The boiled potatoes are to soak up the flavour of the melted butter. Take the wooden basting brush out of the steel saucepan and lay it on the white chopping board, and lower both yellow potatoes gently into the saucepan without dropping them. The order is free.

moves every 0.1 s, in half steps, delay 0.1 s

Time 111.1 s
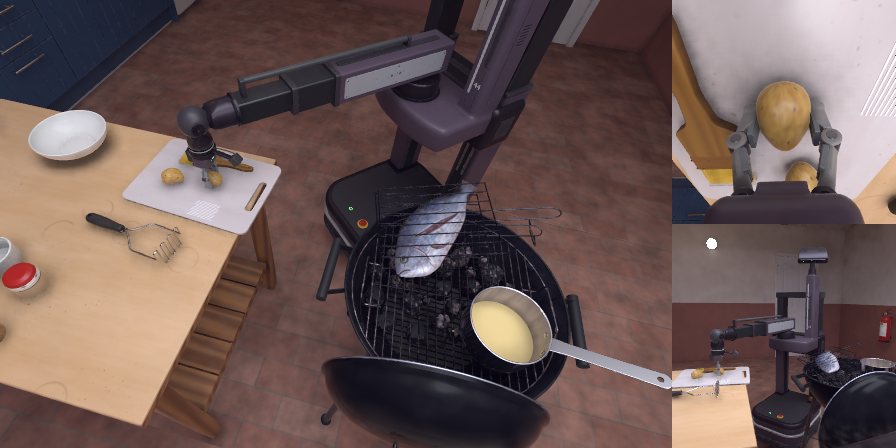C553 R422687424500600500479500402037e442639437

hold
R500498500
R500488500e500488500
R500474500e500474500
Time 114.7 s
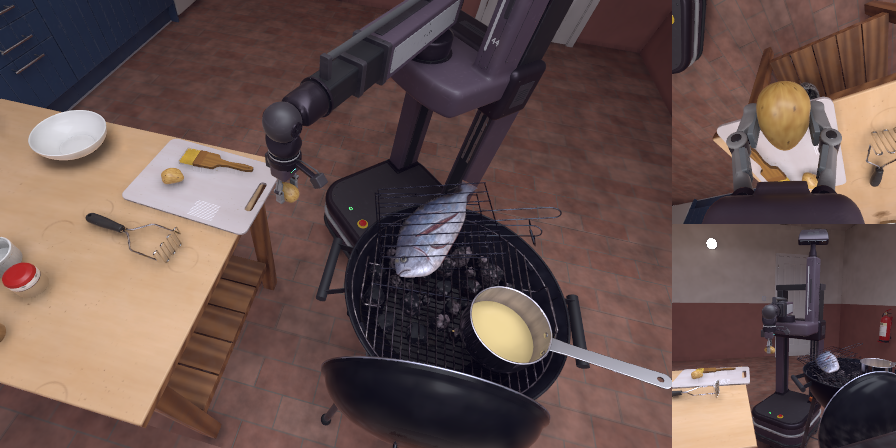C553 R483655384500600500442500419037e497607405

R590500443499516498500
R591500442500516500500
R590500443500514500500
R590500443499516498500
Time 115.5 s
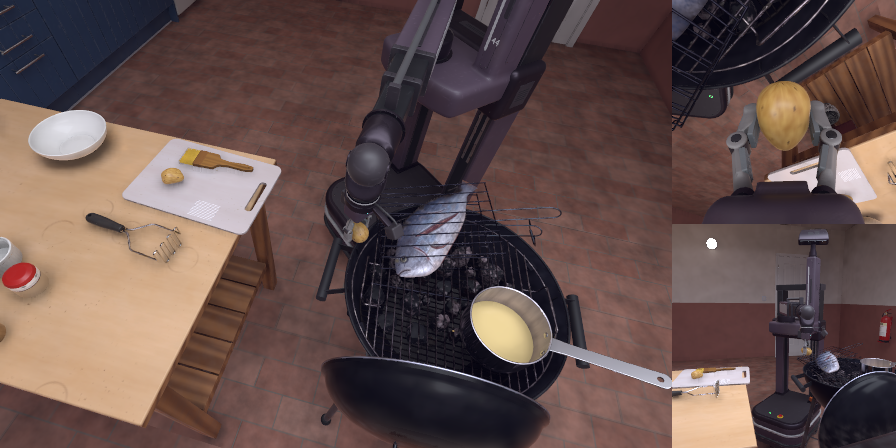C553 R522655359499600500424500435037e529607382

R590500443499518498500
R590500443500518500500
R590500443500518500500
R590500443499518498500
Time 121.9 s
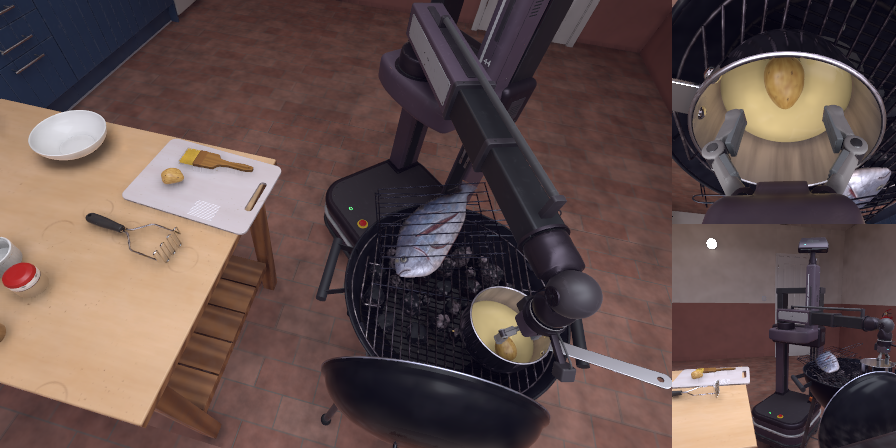C553 R596667310500600499401500488062e592618335

R500442500e502456499
R500444500e502456499
R500452500e502456499
R500468500e501470497
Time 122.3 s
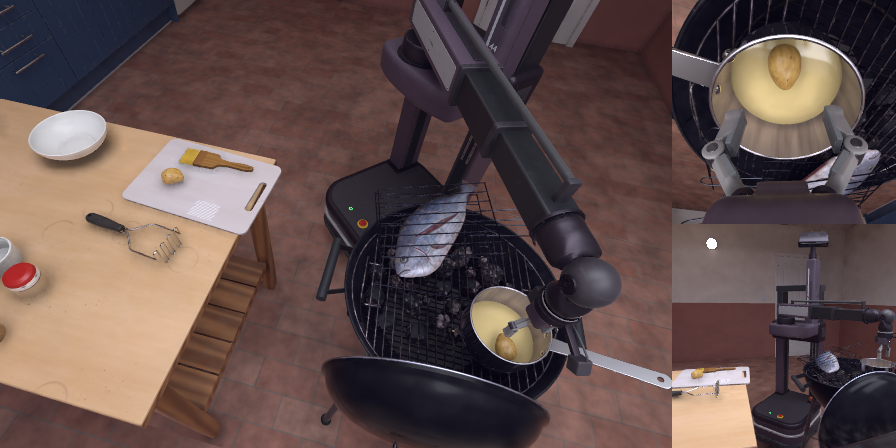C553 R596657310500600499401500488062e593608335

hold
hold
hold
hold
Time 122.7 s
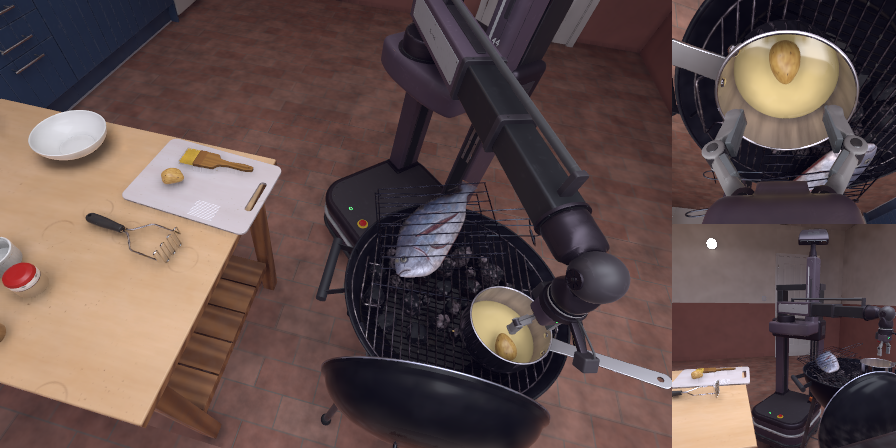C553 R596655310500600500401500488062e593607335

R475500513500504500500
R449500527500508500500
R426500540500512500500
R415500548500516500500
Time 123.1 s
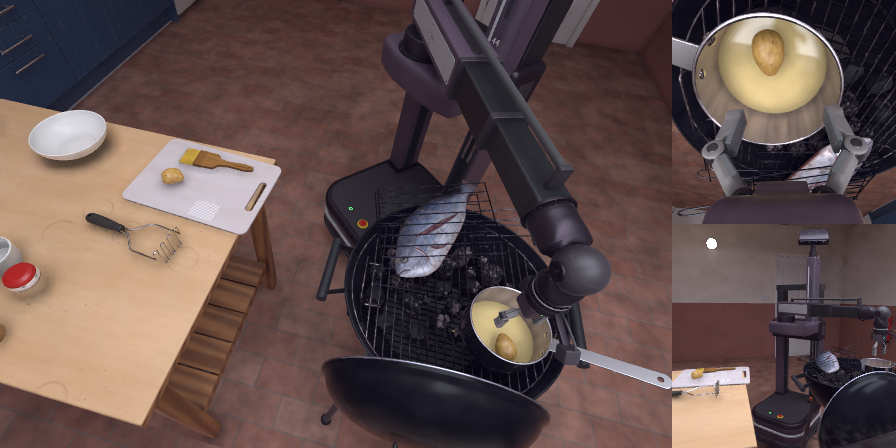C553 R587655316500600499400500493062e584607340

R408500552500516500500
R406500553501516502500
R405500551501518502500
R405500551500518500500
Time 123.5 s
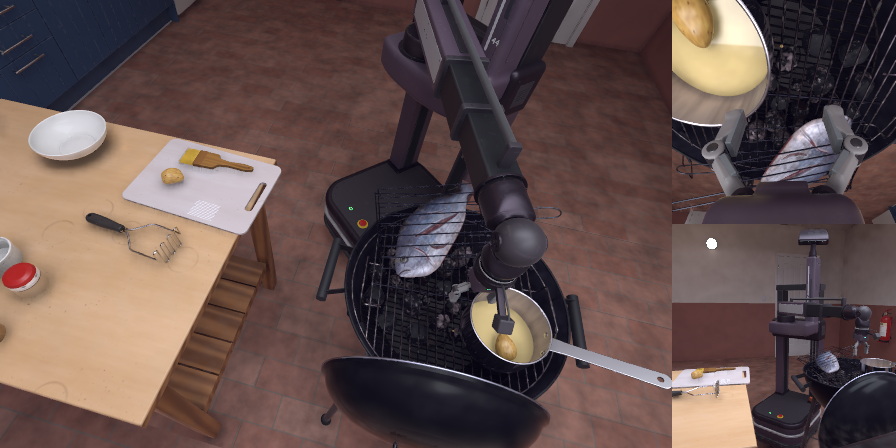C553 R567655327500600500400500506062e567607352

R406500553500518500500
R408500552501518502500
R407500550501518502500
R407500550500518500500
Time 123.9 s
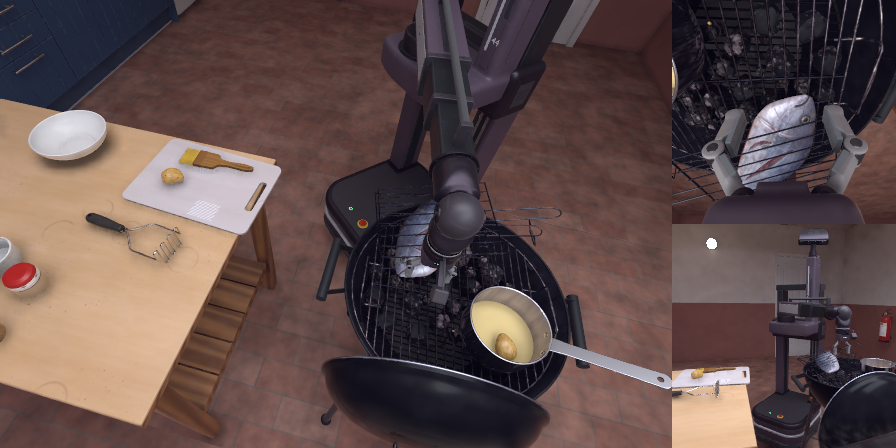C553 R547655338500600500402500519062e550607363

R408500552500520500500
R408500552501520502500
R406500553501520502500
R405500551500520500500
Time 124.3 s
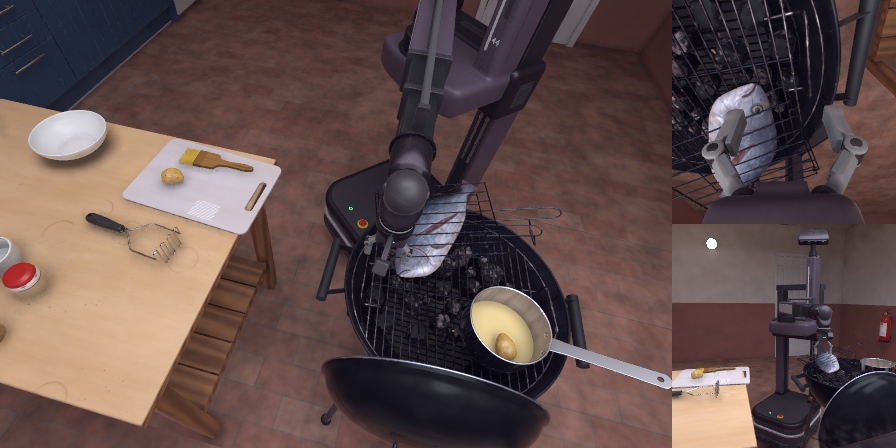C553 R527655350500600500406500534062e533607374

R405500551500522500500
R408500552501522502500
R408500552501522502500
R408500552501520502500
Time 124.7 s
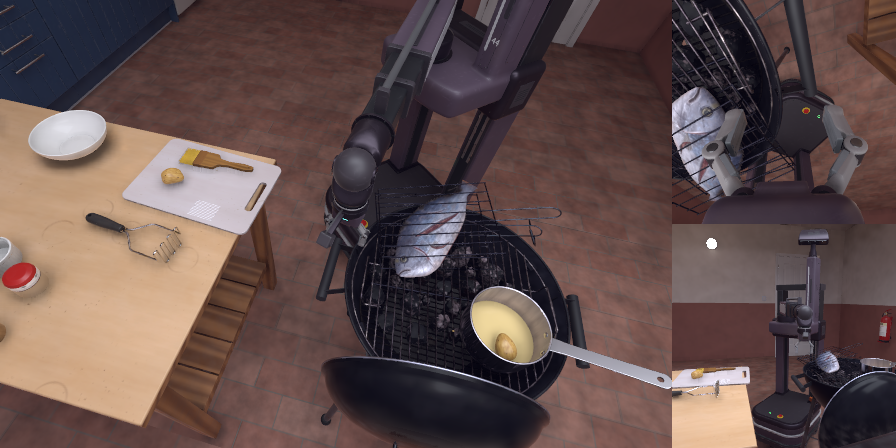C553 R507655361500600500413500548062e516607384

R405500551501520502500
R407500550500522500500
R408500552500522500500
R408500552501522502500
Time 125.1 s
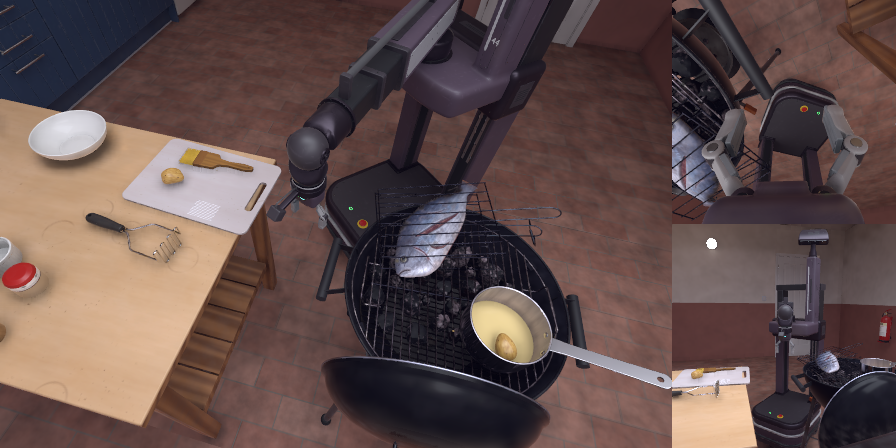C553 R487655373500600500421501562062e499607394

R408500552501522502500
R405500551500522500500
R407500550500520500500
R407500550501520502500
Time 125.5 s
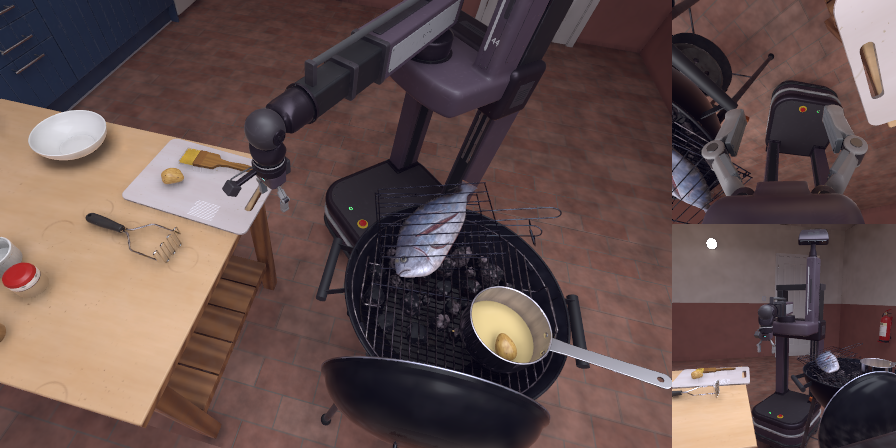C553 R467655384500600499432501574062e482607404

R408500552501520502500
R406500553501522502500
R406500553501520502500
R405500551500520500500
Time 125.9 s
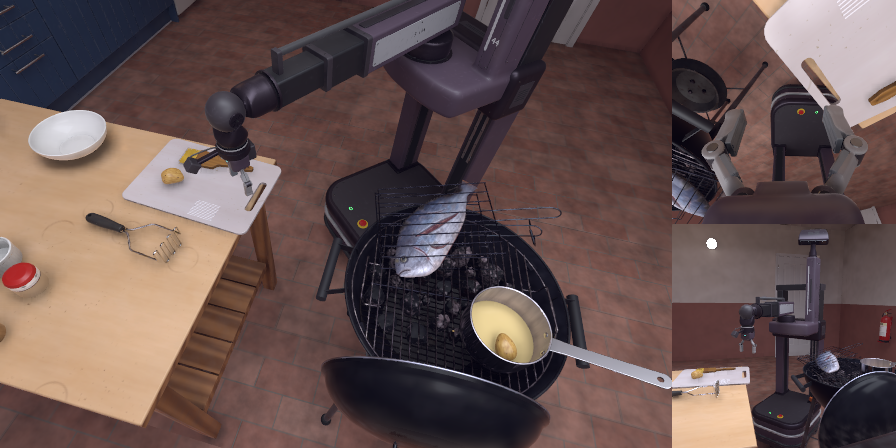C553 R447655396500600500444500583062e464607413

R407500550500520500500
R409500551501520502500
R408500552501518502500
R408500552500518500500
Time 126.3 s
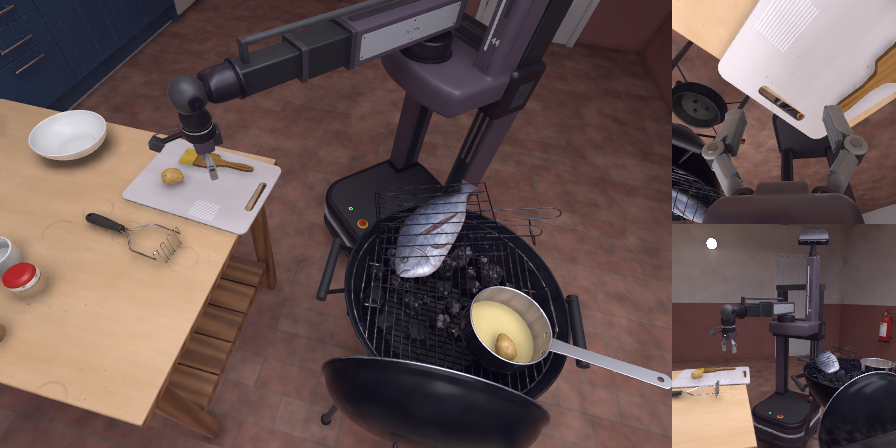C553 R427655407500600500457500590062e447607422

R405500551500518500500
R406500553503518501500
R408500552503518501500
R411500550500516500500
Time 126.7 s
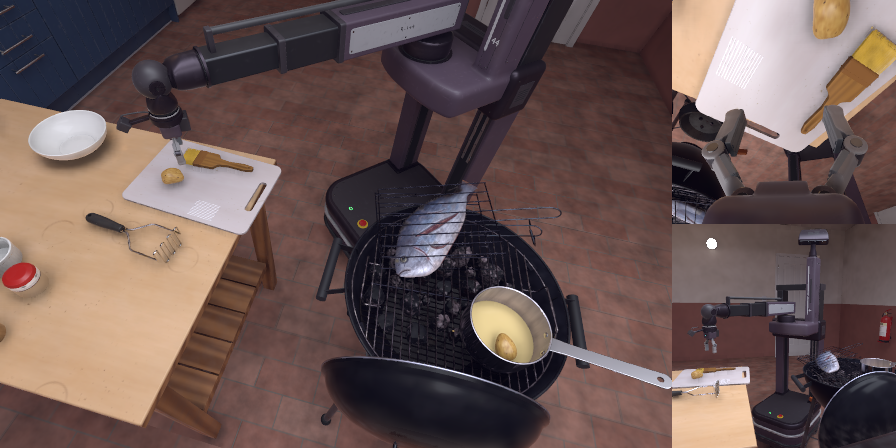C553 R409655417500600500468500595062e432607429

R426500540500512500500
R447500528501508502500
R474500514501506502500
hold
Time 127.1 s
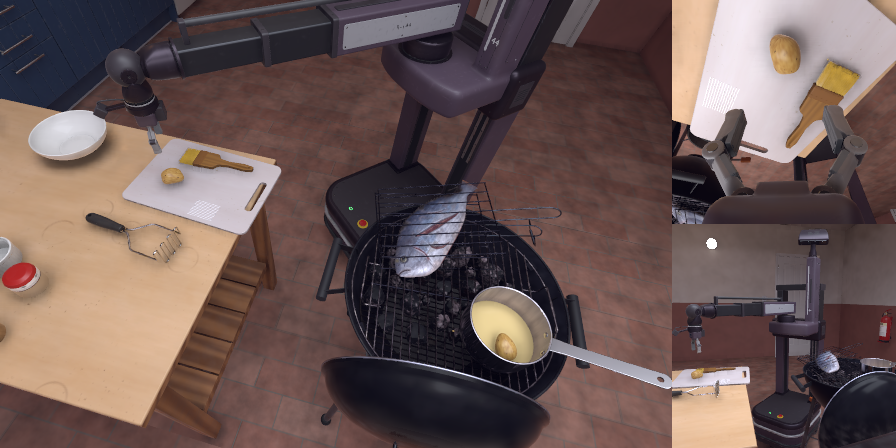C553 R395655425500600500477500597062e417607437

R500500500
hold
hold
R500508500e500508500
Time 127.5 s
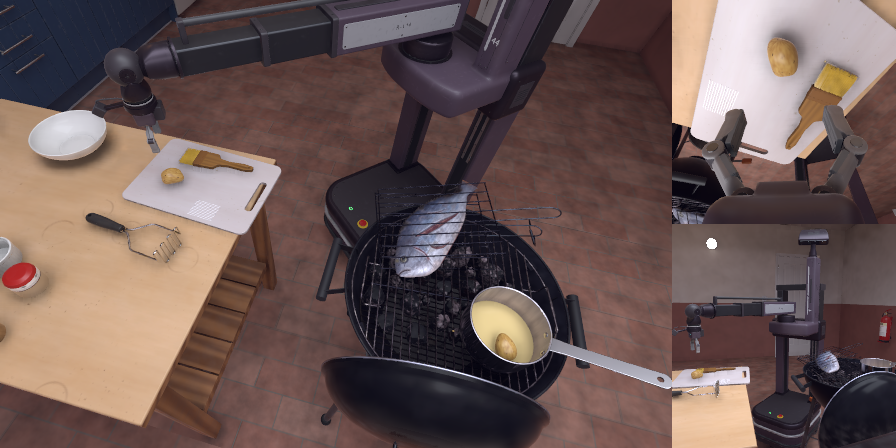C553 R395655425500600500477500597062e417607437

R500520500e500522500
R500536500e500534500
R500548500e500542500
R500558500e500546500
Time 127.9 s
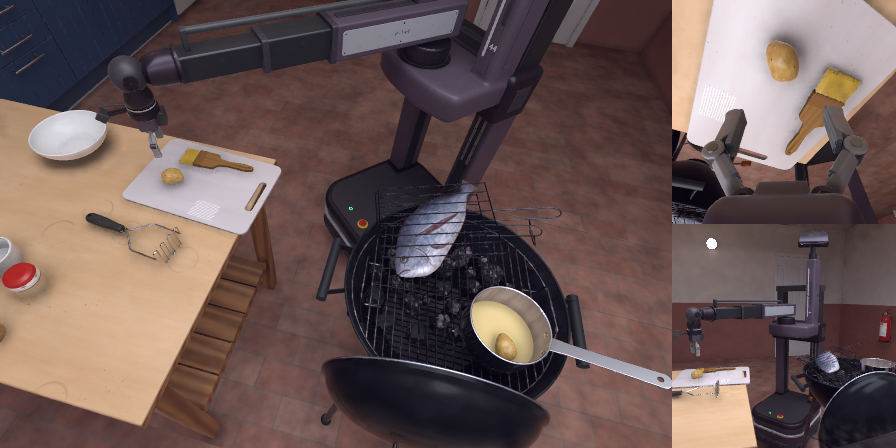C553 R395662425500600500477500597062e417613437

R500560500e500546500
R500556500e500544500
R500556500e500544500
R500556500e500544500
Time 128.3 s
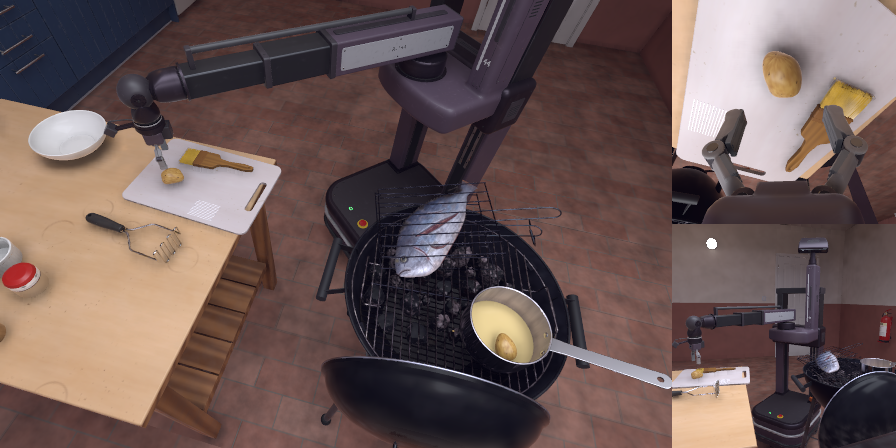C553 R395672425500600500477500597062e417623437

R500558500e500544500
R500558500e500544500
R500556500e500544500
R500552500e500544500
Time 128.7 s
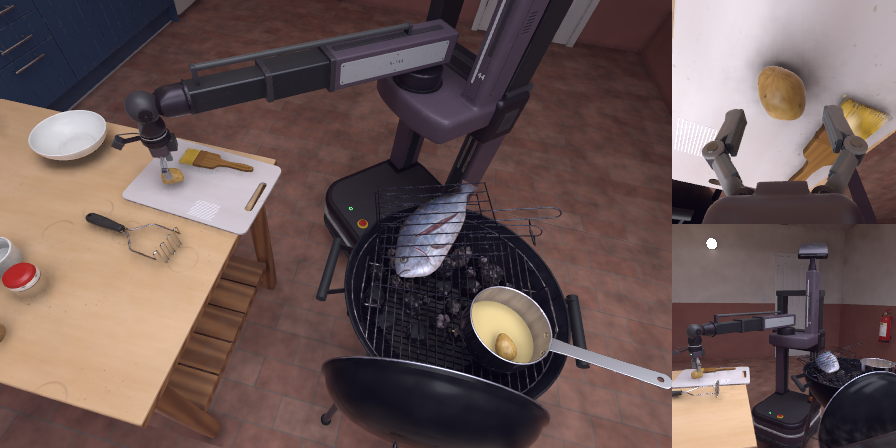C553 R395682425500600500477500597062e417633437

R500540500e500540500
R500524500e500524500
hold
hold
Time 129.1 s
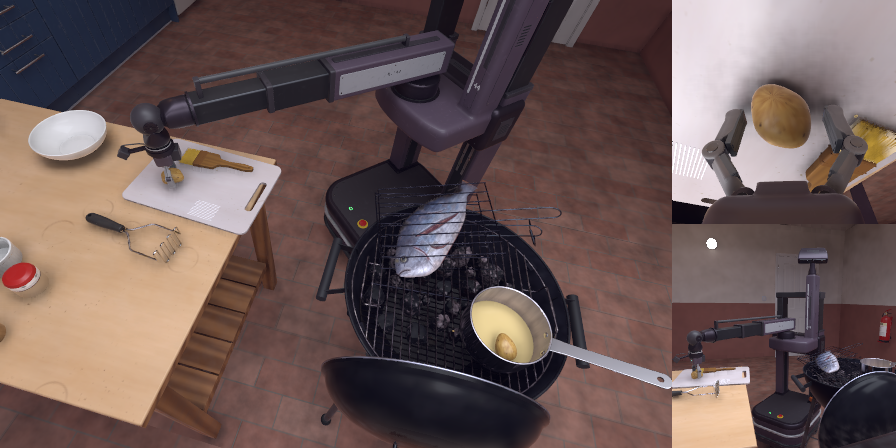C553 R395688425500600500477500597062e417639437

hold
hold
R500500500500500500475
hold
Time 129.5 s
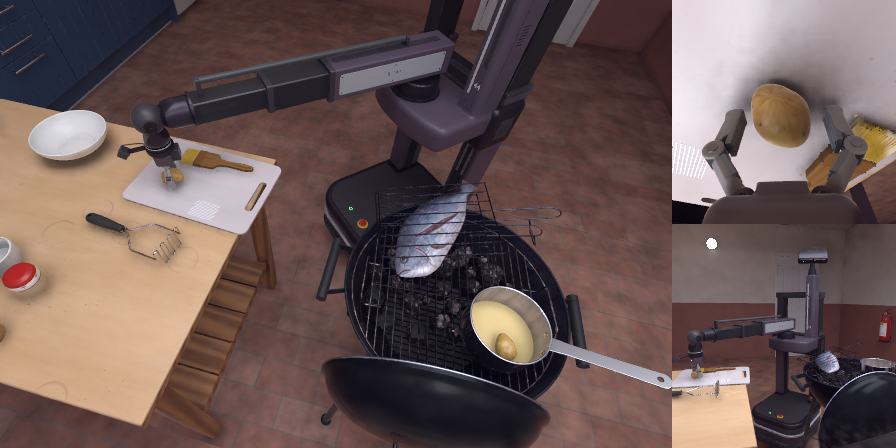C553 R395688425500600500477500597061e417639437

hold
hold
hold
R500500500500500500497
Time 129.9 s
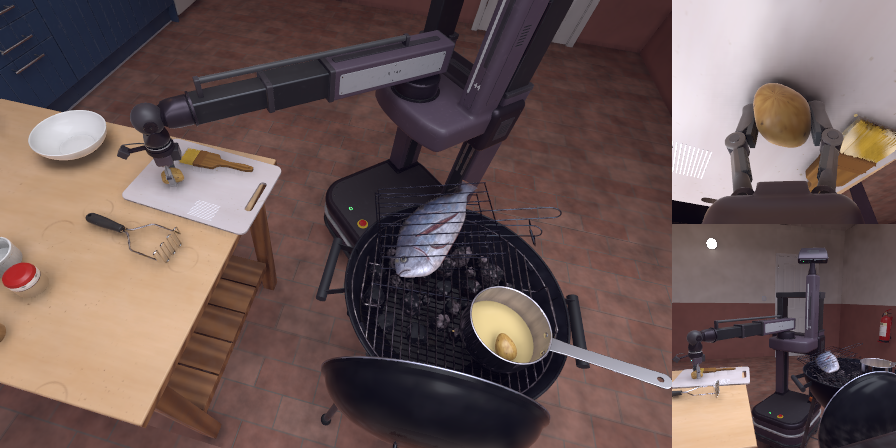C553 R395688425500600500477500597039e417639437

hold
hold
hold
hold
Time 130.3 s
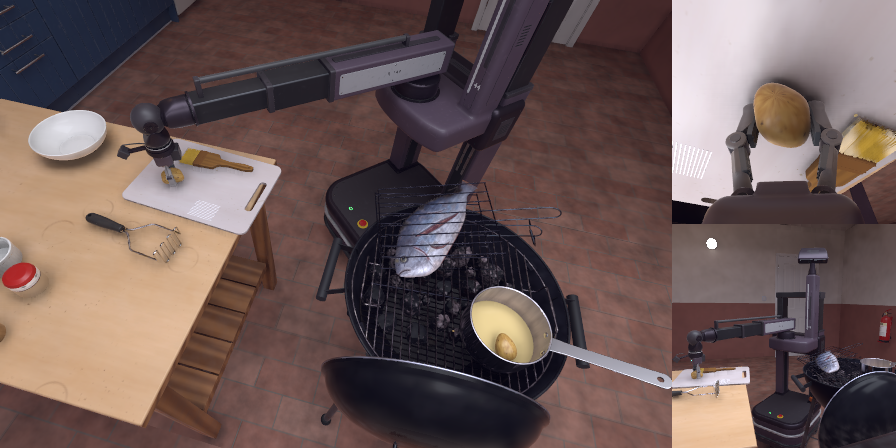C553 R395688425500600500477500597038e417639437

R500498500
R500490500e500490500
R500478500e500478500
R500464500e500466500
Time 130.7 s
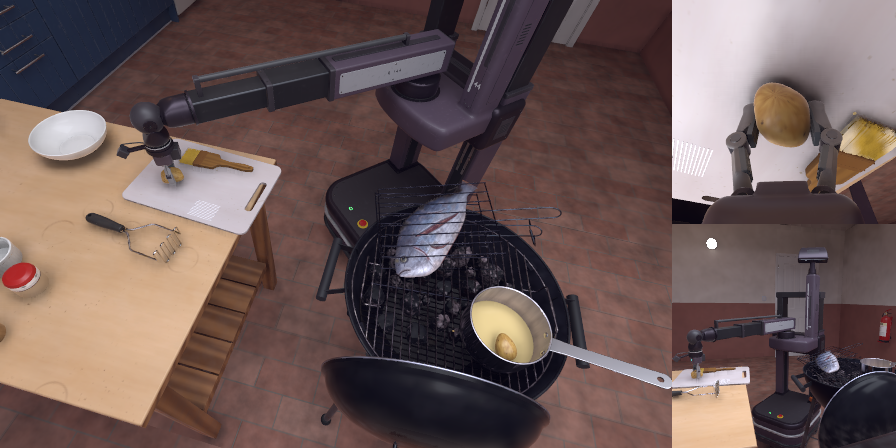C553 R395686425500600500477500597038e417637437

R500450500e500458500
R500440500e500454500
R500440500e500456500
R500440500e500456500
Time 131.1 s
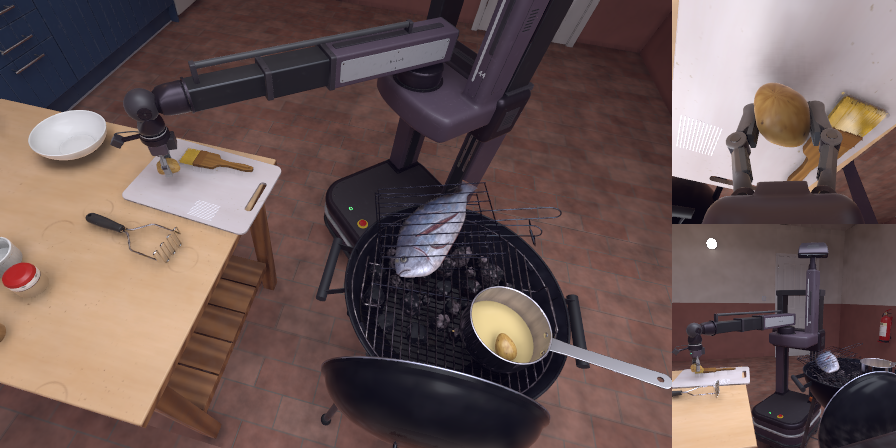C553 R395676425500600500477500597037e417627437

R500440500e500456500
R500440500e500456500
R500442500e500456500
R500442500e500456500
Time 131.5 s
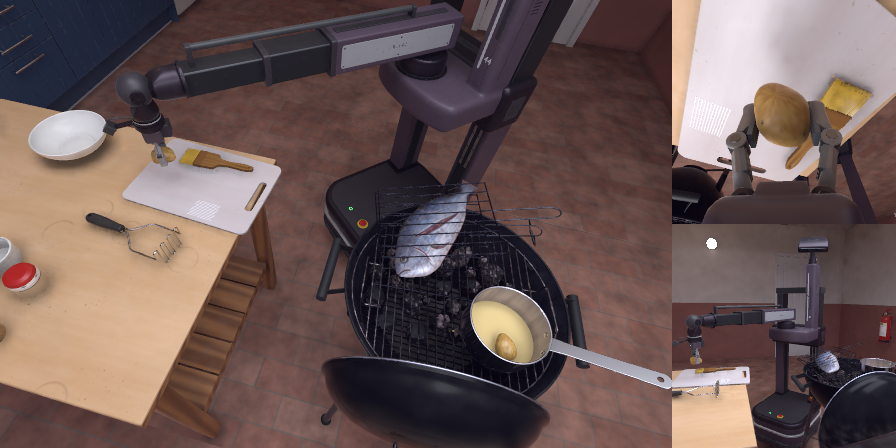C553 R395666425500600500477500597037e417617437

R500442500e500456500
R500448500e500456500
R500458500e500460500
R500476500
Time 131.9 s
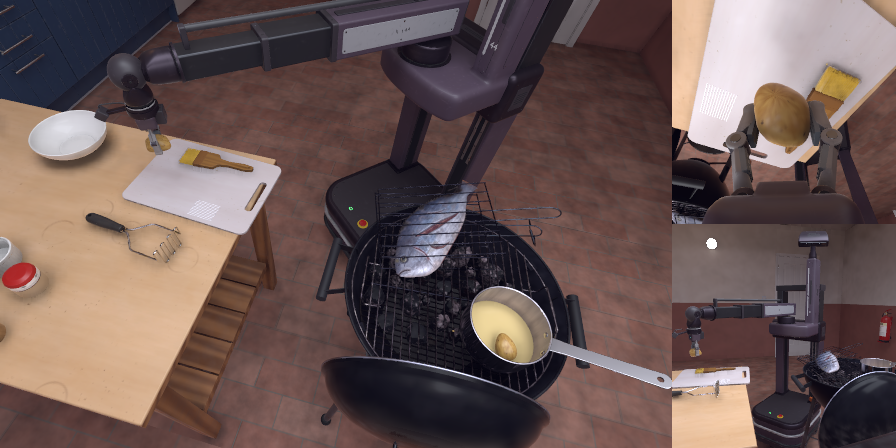C553 R395656425500600500477500597037e417607437

hold
hold
R525502487500496500500
R552500474500490500500
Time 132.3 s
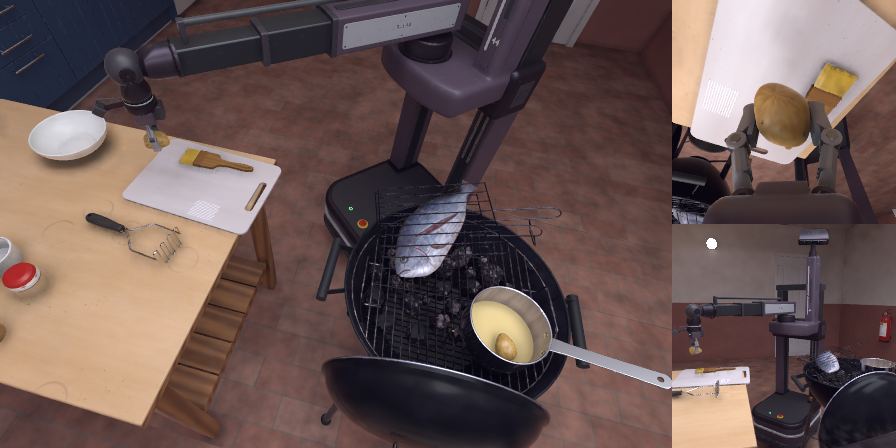C553 R396656424500600500476500597037e418607436

R578500463500486500500
R590498456500484500500
R597500452500482500500
R597500452500482500500
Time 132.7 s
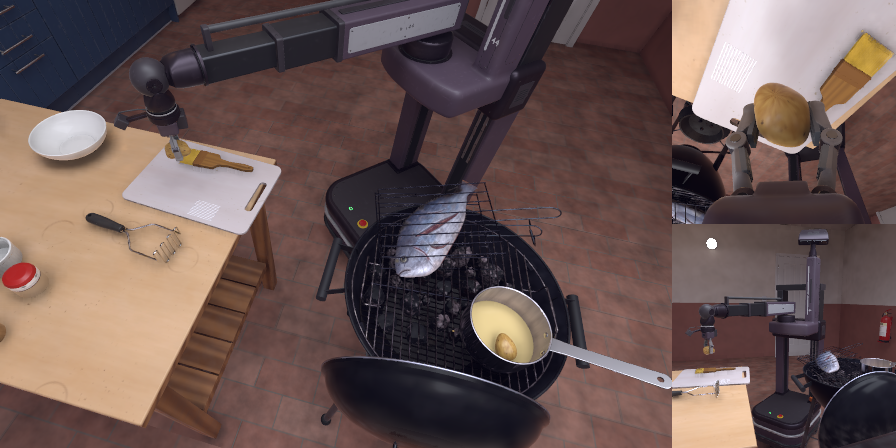C553 R415655415499600501464499593037e436607428

R595500453499482498500
R595498453499480498500
R597498452500480500500
R597500452500480500500
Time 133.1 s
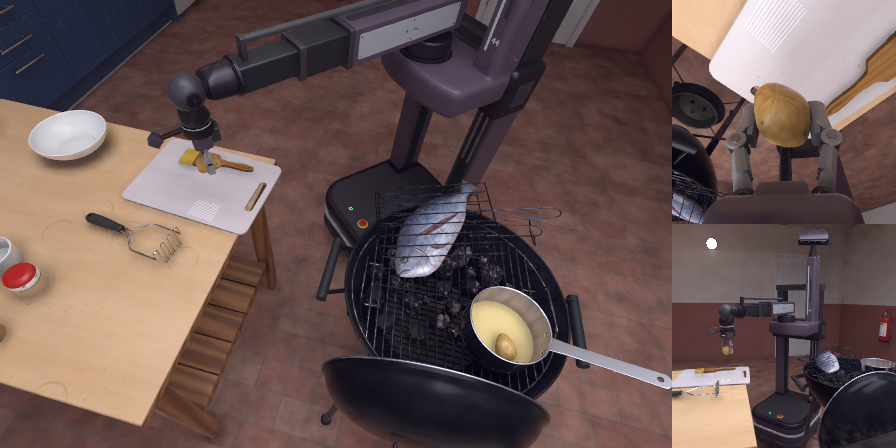C553 R436655405499600501451499587037e455607420

R597500452499478498500
R597500452499478498500
R597500452500480500500
R599500452500478500500
